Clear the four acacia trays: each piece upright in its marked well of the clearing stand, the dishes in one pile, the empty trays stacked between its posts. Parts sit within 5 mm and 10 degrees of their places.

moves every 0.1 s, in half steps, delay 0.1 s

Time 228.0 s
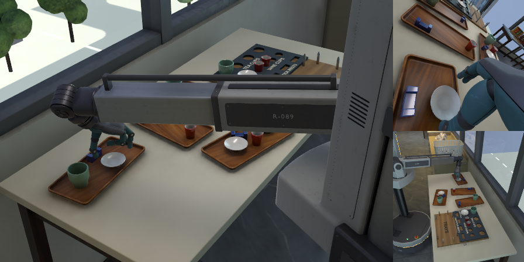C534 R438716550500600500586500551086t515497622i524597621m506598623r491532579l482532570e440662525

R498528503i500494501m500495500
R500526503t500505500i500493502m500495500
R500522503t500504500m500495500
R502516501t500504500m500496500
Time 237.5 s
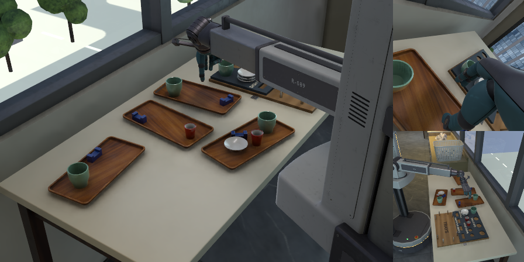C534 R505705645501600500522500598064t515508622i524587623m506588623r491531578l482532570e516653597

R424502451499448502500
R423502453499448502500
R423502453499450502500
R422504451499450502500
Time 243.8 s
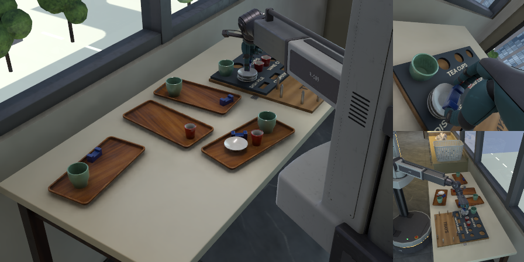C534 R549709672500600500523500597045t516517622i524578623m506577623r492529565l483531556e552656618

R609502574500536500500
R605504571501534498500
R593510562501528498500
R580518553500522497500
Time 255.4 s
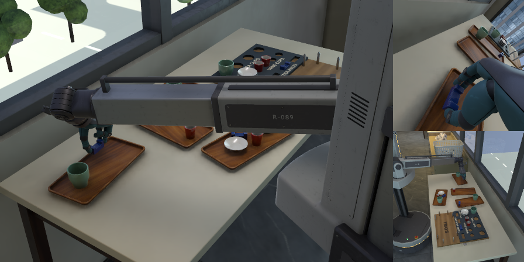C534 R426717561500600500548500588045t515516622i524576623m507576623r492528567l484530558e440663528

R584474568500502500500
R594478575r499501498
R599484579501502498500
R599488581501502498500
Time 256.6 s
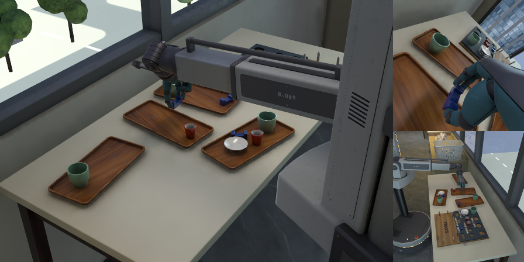C534 R488708611500600500552500585045t515516622i524576623m506576623r492528565l483531556e497655571

R600500580501502498500
R599500579501504498500
R600500580
R600500580500502500500
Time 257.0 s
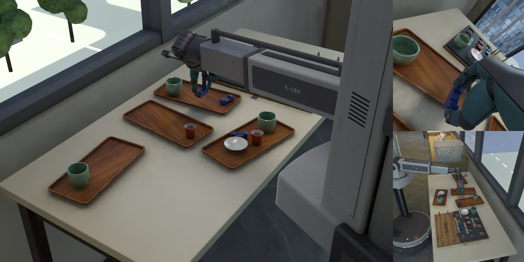C534 R509708628500600500554500584045t515516622i524576623m506576623r492528565l483531556e515655585

R599500581500502500500
R599498581
R600498580503504500500
R599500579
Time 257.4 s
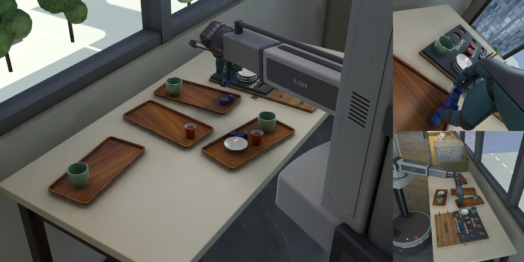C534 R528708643500600499554501584045t515516622i524576623m506576623r492528565l483531556e528655596

R597500580501502498500
R597500580501502498500
R596502579
R592506574500502500500
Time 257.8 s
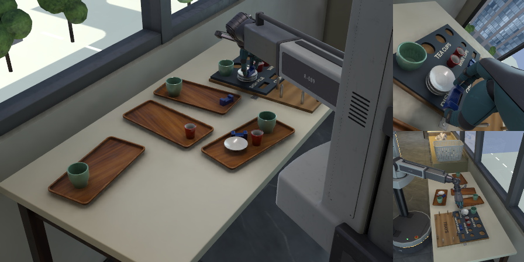C534 R549708660500600500556500583045t515516622i524576623m506576623r492528565l483531556e545655611

R581512565
R570518557501502498500
R550526543
R536530529
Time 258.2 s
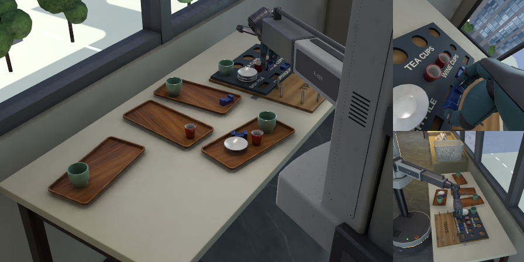C534 R567711674500600499557501582045t515516622i524576623m506576623r492528565l483531556e560657625

R518530516
R507528508
R500518503
R500504500
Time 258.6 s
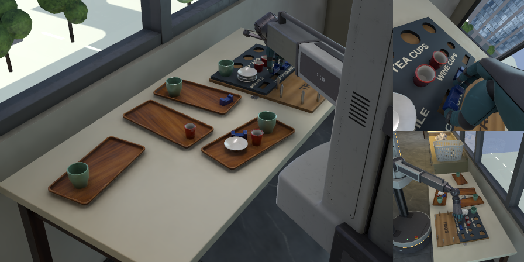C534 R572717678500600500557500582045t515516622i524576623m506576623r492528565l483531556e564663629

hold
hold
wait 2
R498500499
hold
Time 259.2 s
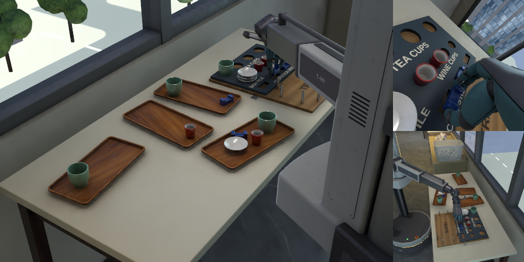C534 R572718678501600500557500582045t515516622i524576623m506576623r492528565l483531556e564664629

hold
hold
R499504502
R502508501497502500500
R502510501
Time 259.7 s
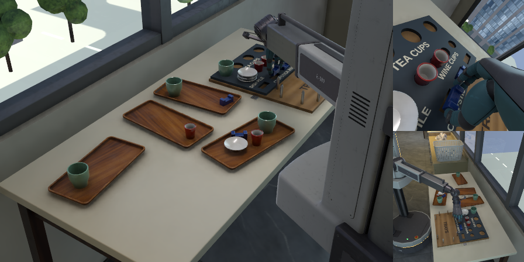C534 R572719677500600499558500582045t515516622i524576623m506576623r492528565l483531556e564664629

R502510501
R500510500
R500510500
R500510500
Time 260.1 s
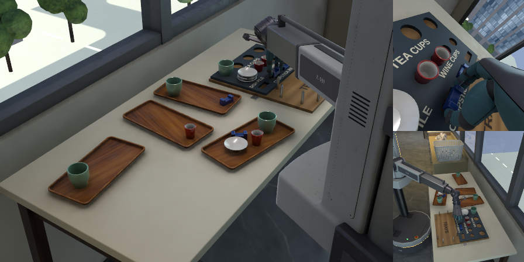C534 R572720677500600499558501582045t515516622i524576623m506576623r492528565l483531556e564665629

R500510500
R500508500
R499508502
R499508502
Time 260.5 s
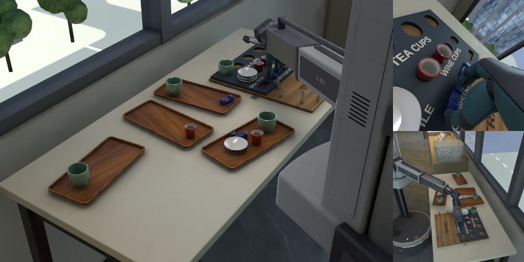C534 R572723677500600499558501582045t515516622i524576623m506576623r492528565l483531556e564668629

R500506500
R500500500
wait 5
Rt501509499i499495500m500495499
R502498501t500502500i500499500m500499500r500500499
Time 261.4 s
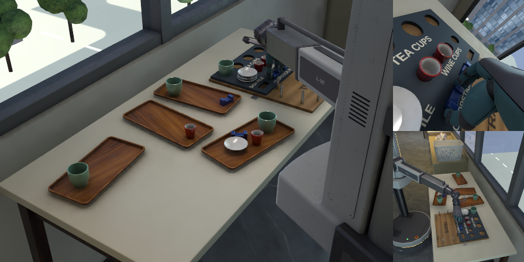C534 R572723677500600499558501582045t515516622i524576623m506576623r492528565l483531556e564668629

Rt500499500i500501500m500501500r500500499
Rr499500500
Ri500501500m500501500r499500500
Rt500499500i500501500m500501500r500500499
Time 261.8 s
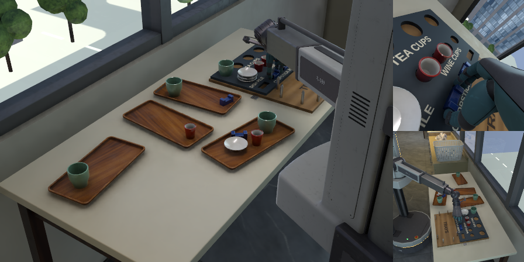C534 R572723677500600499558501582049t515514622i524578623m506578623r492528565l483531556e564668629

R499498502t500496500i500504500m500504500r500500499
R499494502t500498500i500502500m500502500r500500502l500500502
R500484500t500496500i500505500m500505500r500501505
R498472499t500494500i500507500m500507500r500501506l500500508
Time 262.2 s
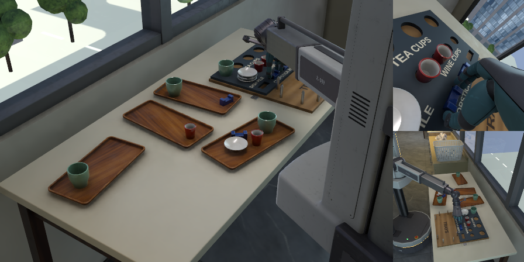C534 R572722678500600499558501582054t515512622i524581623m506581623r492528566l483531557e564667629

R492458491t500492500i500510500m500510500r500500505l500500505
R479450482t500493500i500509499m500509500r500502507l500501508
R462450464
R445456446r500502504l499501504
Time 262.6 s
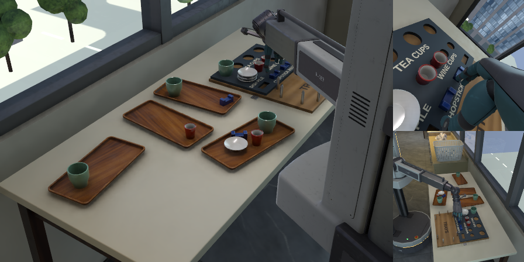C534 R569712675500600499558501582074t515503622i524592622m506592623r492530575l483531565e562660627

R428460429500498500500l500501502
R418468416l500501503
R415476407499498502500
R415482404
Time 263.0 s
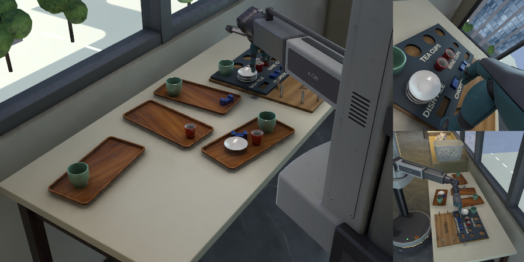C534 R554705659500600500557500582076t515502622i524593622m506593623r492531578l482532569e551653613

R414488401
R417490398499498502500l500500501
R418494396
R421496396499498502500
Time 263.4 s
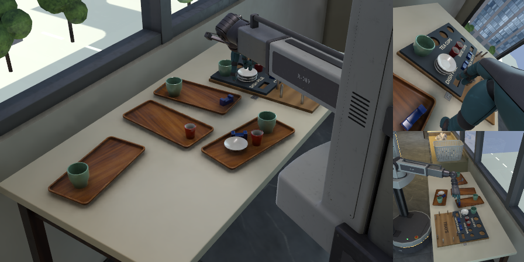C534 R536701637500600500556500583076t515502622i524593622m506593623r492531578l482532570e537650593

R423498393
R426498392497498500500
R427500391
R430502390497498500500
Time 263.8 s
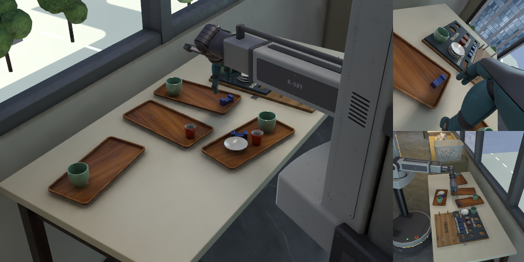C534 R517701611500600500555500583076t515502622i524593622m506593623r492531578l482532570e522649566

R432502387
R435502387499498502500
R438502386
R440502383497498500500
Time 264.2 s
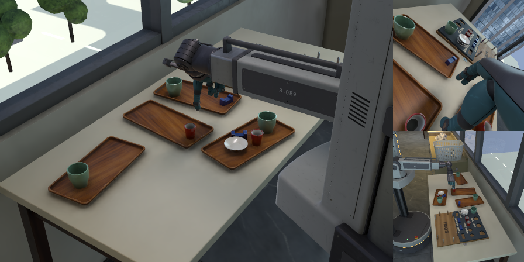C534 R505701589500600501554500584076t515502622i524593622m506593623r492531578l482532570e514649550

R443502382497496500500
R444502381
R447502380
R449502382497498500500
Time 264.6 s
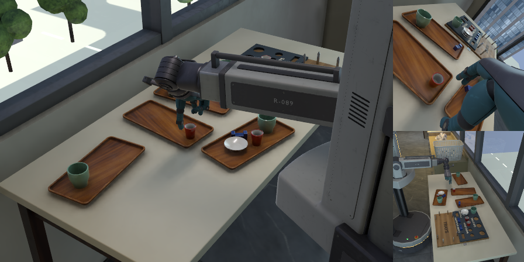C534 R493701563500600501553500585076t515502622i524593622m506593623r492531578l482532570e505649529

R451502381
R452502377497498500500
R456502375
R459502374497498500500
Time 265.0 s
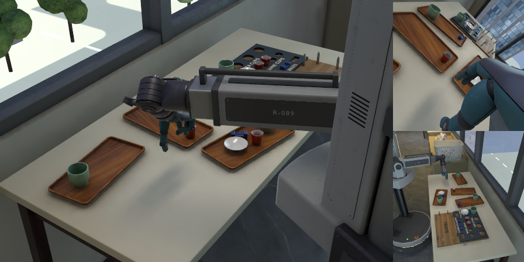C534 R483701537500600501552499586076t515502622i524593622m506593623r492531578l482532570e497649508

R462504377
R463504375497498500500
R466504375
R469506377498498499500
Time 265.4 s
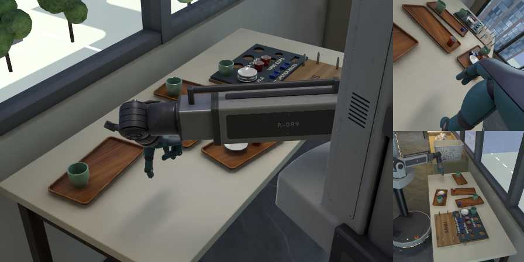C534 R475701510500600501551499586076t515502622i524593622m506593623r492531578l482532570e490649486

R472508387
R479508402496498499500
R484508421
R488512439
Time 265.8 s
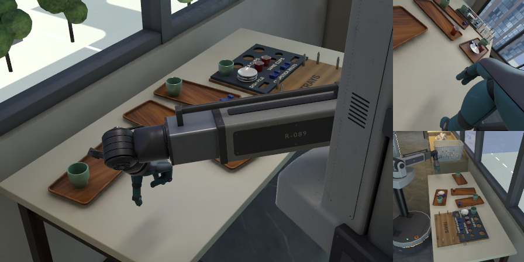C534 R470703485500600501550499587076t515502622i524593622m506593623r492531578l482532570e484651462

R490518463
R496520482
R499514494
hold
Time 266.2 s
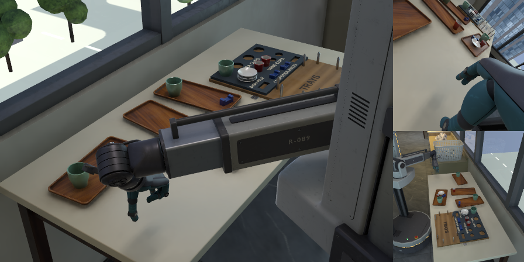C534 R468706479500600500550500587076t515502622i524593622m506593623r492531578l482532570e483653458

hold
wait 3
R501498506
hold
hold
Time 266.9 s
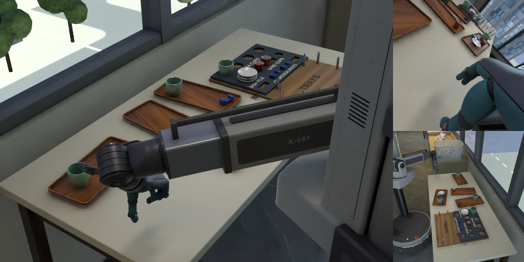C534 R468707479500600500550500587076t515502622i524593622m506593623r492531578l482532570e483653458

hold
B501498500
B503494500
B505487500
B508479500
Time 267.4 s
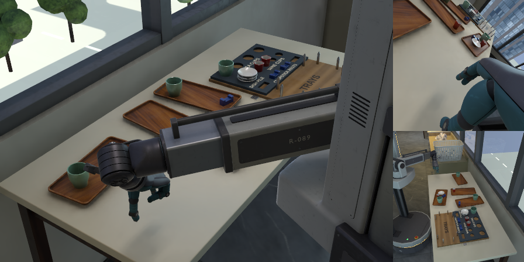C534 R469707480500600500550500587076t515502622i524593622m506593623r492531578l482532570e483653459

B511471500
B514465500
B517459501
B519454501
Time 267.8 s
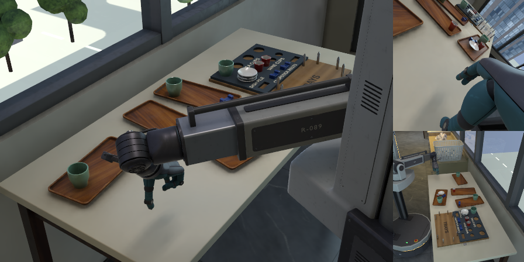C534 R478706492500600500549500587076t515502622i524593622m506593623r492531578l482532570e491653469

B521448500
B523444500
B524440501
B525437501
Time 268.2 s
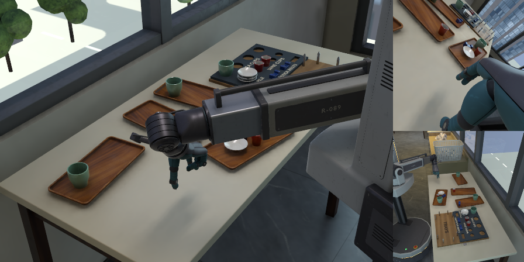C534 R493706511500600500549500587076t515502622i524593622m506593623r492531578l482532570e505653487

B526434500
B527433500
B528432501
B527433501
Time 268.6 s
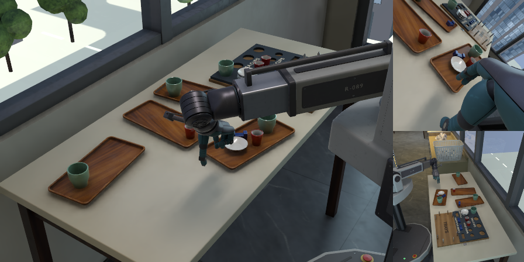C534 R512707535500600500549500587076t515502622i524593622m506593623r492531578l482532570e523653511

B527435501
B526436500
B525439500
B523442500
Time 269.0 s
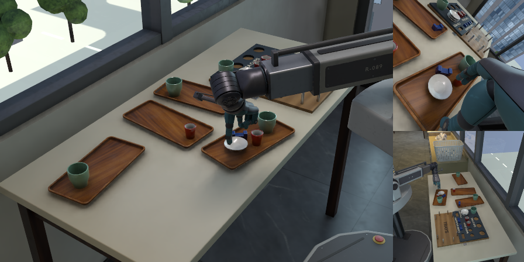C534 R532707562500600500549500587076t515502622i524593622m506593623r492531578l482532570e546653540

B522446501
B520451501
B518457500
B515462500
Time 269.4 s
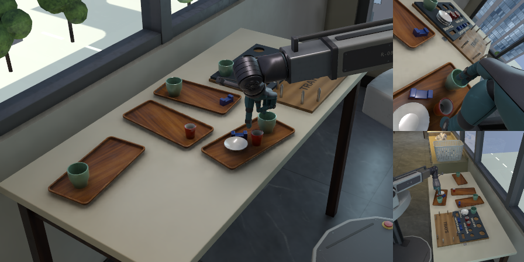C534 R544706578500600500549500587076t515502622i524593622m506593623r492531578l482532570e557653555

B512468500
B510476500
B507483500
B504490501
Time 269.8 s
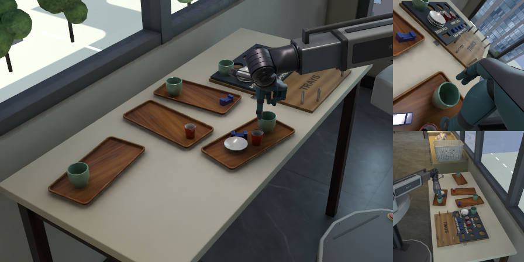C534 R553706589500600500549500587076t515502622i524593622m506593623r492531578l482532570e566653567

hold
hold
hold
hold
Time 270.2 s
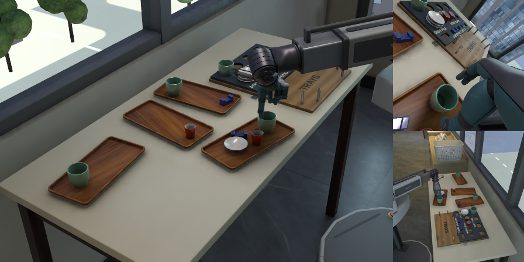C534 R553707589500600500549500587076t515502622i524593622m506593623r492531578l482532570e568653568

hold
R502504507
R501508508t500502500i500498500m500499500
R502514511t500506500i500495501m500495500
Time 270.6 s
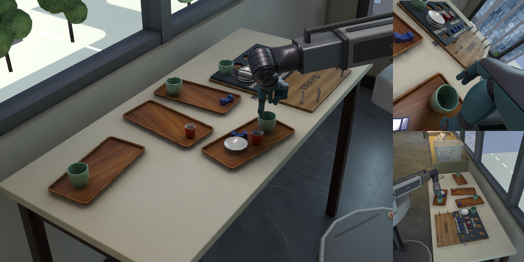C534 R554707590500600500549500587076t515502622i524593622m506593623r492531578l482532570e568654569

R503518512t500509500i500492501m500492500
R502524511500502500500t500509500i500492501m500494500
R501532508t500502500i500495500m500495500
R501532506m500496500
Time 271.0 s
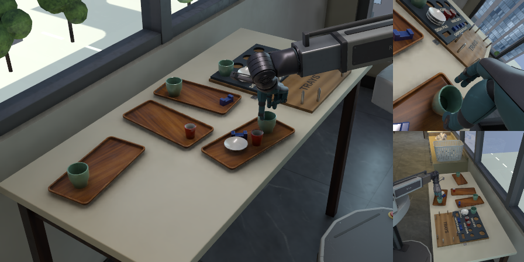C534 R554712592500600500550500587059t515511622i524584623m506586623r492531578l482532570e568657570

R502526504t499500500i500498500
R500520503t500502500
R500512503i500499500m500498500
R500504503t500506499i499497500m500496499r500500498l501500499
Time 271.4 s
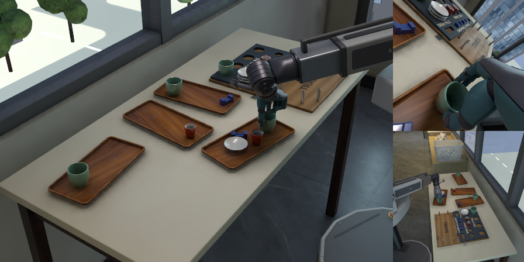C534 R554718592500600500550500587056t515511622i524582623m506582623r492531578l482532570e568662571

Rt501511499i499494500m500494499r500499496l501499496
Rt501513498i499494499m500492498l502499496
R502500501i500493500m500492499r500499496l502499496
Rt500513498m500491499r500499496l501499496
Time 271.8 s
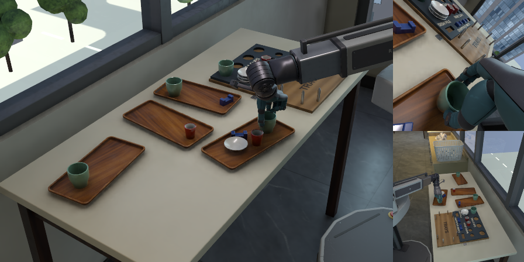C534 R554718592500600500550500587052t515513622i523580623m506580623r492530575l483531566e568663571

Rr500499496l501499496
R500500503r500499496l501499496
Ri499493499r500499496l501500497
Rr500499496
R500498503r500499496l500500498
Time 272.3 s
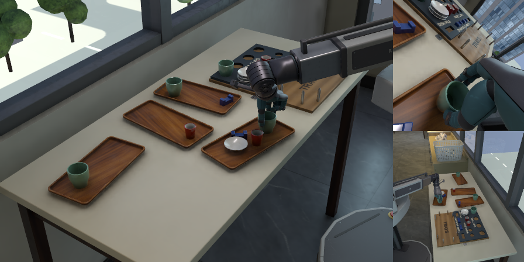C534 R554718592500600500550500587051t515514622i524580623m506580623r492529569l484530560e568663571

R500486503
R501472506r500500496l500501499
R502458517
R502454531
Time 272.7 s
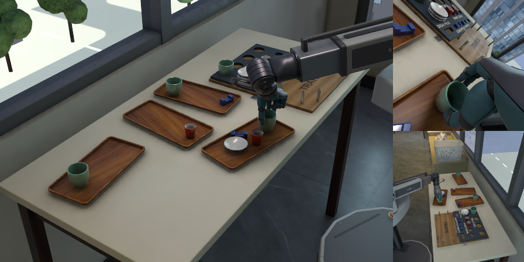C534 R554715593500600500550500587051t515513622i524579623m506580623r492528566l483530558e568660571

R504458555
R505464576m500492498r499500497l501500500
R506470599
R507476615
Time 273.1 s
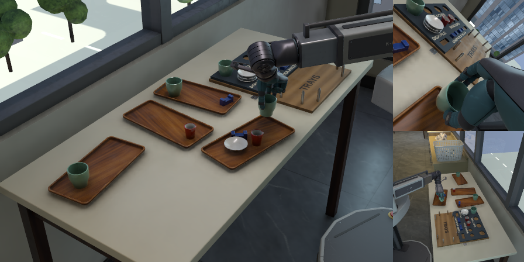C534 R555706603500600500550500587051t515513622i524579623m506580623r492528565l483531557e569653580

R506484622
R507490625
R507494625
R507496628
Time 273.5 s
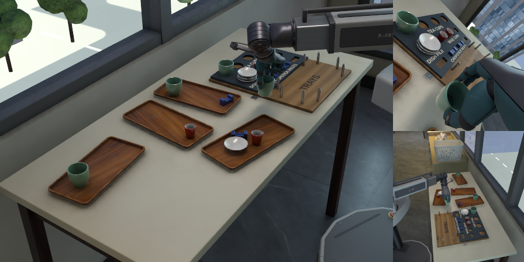C534 R556702631500600499550501587051t515513622i524579623m506580623r492528564l483531556e570650606

R507498628
R507500628
R507500628
R505500626
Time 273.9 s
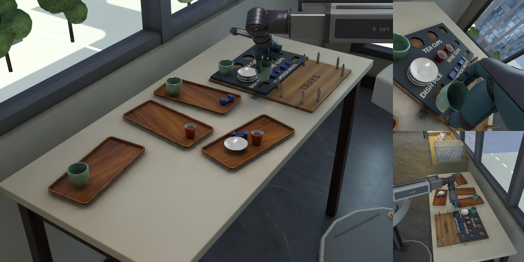C534 R557702655500600499550501587051t515513622i524579623m506580623r492528564l483531556e571650623

R507500628
R507500628
R505500626
R505500626
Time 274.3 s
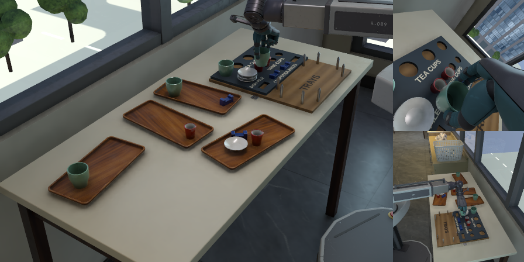C534 R559702681500600499550501587051t515513622i524579623m506580623r492528564l483531556e571650645

R507502628
R507502628
R506504622
R505506616
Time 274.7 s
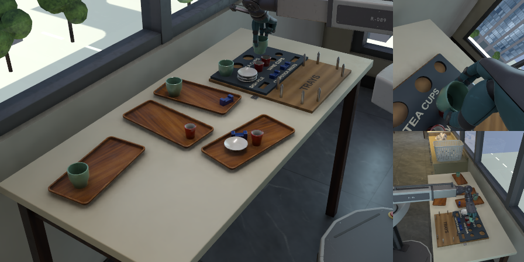C534 R560702708500600499550501587051t515513622i524579623m506580623r492528564l483531556e570650668

R505512604
R504518588
R504526565
R502532544
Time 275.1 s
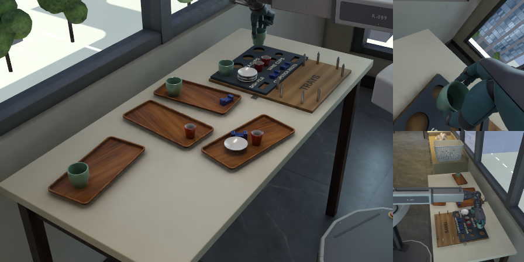C534 R561704730500600499550501587051t515513622i524579623m506580623r492528564l483531556e569652688

R501532526
R500528510
R500516503
R502504501
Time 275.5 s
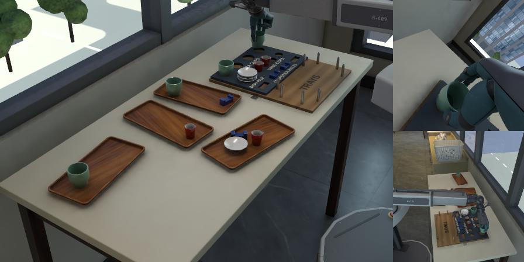C534 R562711736500600499550500587051t515513622i524579623m506580623r492528564l483531556e569658693

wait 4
R502500501
R504502501
R509504502
R510504500
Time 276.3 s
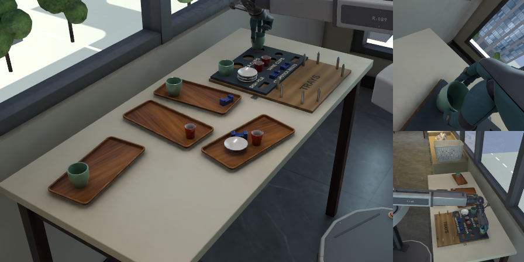C534 R562712736500600500550500587051t515513622i524579623m506580623r492528564l483531556e570659693

R507504500
R504506501
R503508502
R502508501
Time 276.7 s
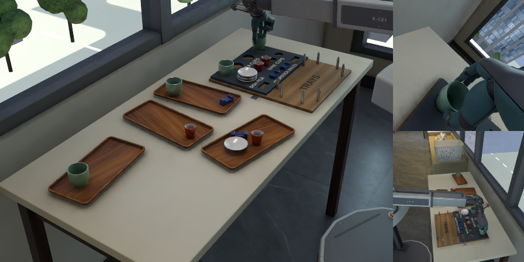C534 R563713736500600500550500587051t515513622i524579623m506580623r492528564l483531556e571660693

R502510501
R502510501
R500508503
R500508503
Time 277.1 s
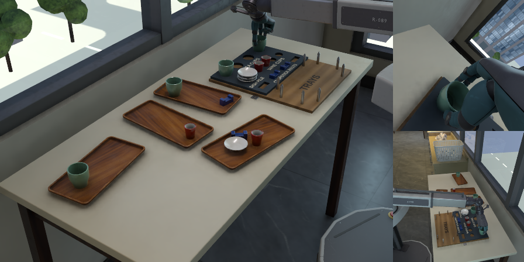C534 R563716736500600500550500587051t515513622i524579623m506580623r492528564l483531556e571662693

R502506501
hold
R502500501
hold
